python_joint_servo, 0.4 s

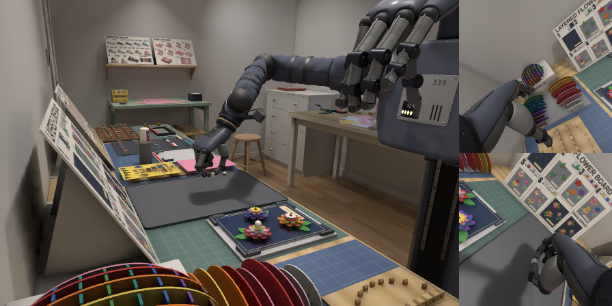R joints 101 64 -116 111 57 -47 55, 551 -282 58, 0 0 -100, 99 14 0, 2, tips 18 34 106, 18 57 108, 6 44 67, -10 41 60, -21 40 54. L joints 77 33 -35 103 52 -115 41, 563 206 315, 0 0 -100, -100 0 0, 96, tips 15 12 123, 21 -106 124, 4 -106 125, -13 -107 122, -28 -104 102. Torso joints 644. Base. Camera 896 445 345, -46 -85 -26, -88 48 2
right.servo_j([1.759, 1.110, -2.032, 1.940, 0.997, -0.816, 0.966])
right.gripper.move(0.002)
right.move_thumb(0.018, 0.034, 0.106)
right.move_index(0.018, 0.057, 0.108)
right.move_middle(0.006, 0.044, 0.067)
right.move_ring(-0.010, 0.041, 0.060)
right.move_little(-0.021, 0.040, 0.054)
left.servo_j([1.346, 0.575, -0.609, 1.794, 0.901, -2.011, 0.707])
left.gripper.move(0.096)
left.move_thumb(0.015, 0.012, 0.123)
left.move_index(0.021, -0.106, 0.124)
left.move_middle(0.004, -0.106, 0.125)
left.move_ring(-0.013, -0.107, 0.122)
left.move_little(-0.028, -0.104, 0.102)
torso.move(0.644)
base.move(0.000, 0.000, 0.000)

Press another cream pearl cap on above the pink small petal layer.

right.servo_j([1.720, 0.877, -1.988, 2.021, 0.873, -0.978, 1.293])
right.gripper.move(0.001)
right.move_thumb(0.018, 0.036, 0.105)
right.move_index(0.019, 0.053, 0.106)
right.move_ring(-0.010, 0.041, 0.059)
